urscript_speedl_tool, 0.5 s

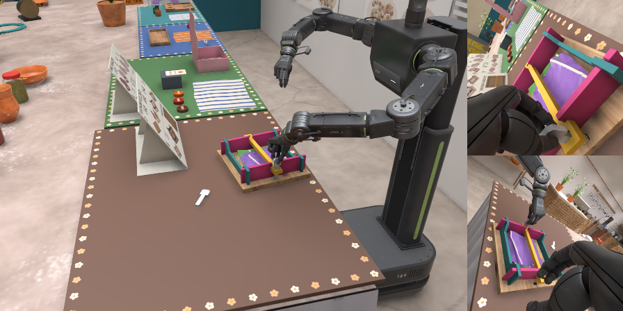R 201 620 1585, -6 99 -16, -38 -17 -91, 30, tips 12 18 105, 20 61 106, 6 61 106, -8 34 56, -17 33 50. L 138 750 1192, -22 97 -10, 36 -2 -93, 3, tips 12 -31 105, 20 -47 106, 4 -46 105, -9 -36 47, -19 -36 42. Base. Camera 851, -1 52 85, 100 2 0

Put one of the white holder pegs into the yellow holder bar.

speedl(in_tool([0.000, 0.000, 0.000, 0.00, 0.00, 0.00]), a=5) # right
rq_move(159) # right
set_thumb([0.000, 0.000, 0.000]) # right
set_index([0.000, 0.000, 0.000]) # right
set_middle([0.000, 0.000, 0.000]) # right
set_ring([0.000, 0.000, 0.000]) # right
set_little([0.000, 0.000, 0.000]) # right
speedl(in_tool([0.006, 0.000, 0.022, 0.01, 0.00, 0.00]), a=5) # left
rq_move(255) # left
set_thumb([0.000, 0.000, 0.000]) # left
set_index([0.000, 0.000, 0.000]) # left
set_middle([0.000, 0.000, 0.000]) # left
set_ring([0.000, 0.000, 0.000]) # left
set_little([0.000, 0.000, 0.000]) # left
set_base([0.000, 0.000, 0.000])
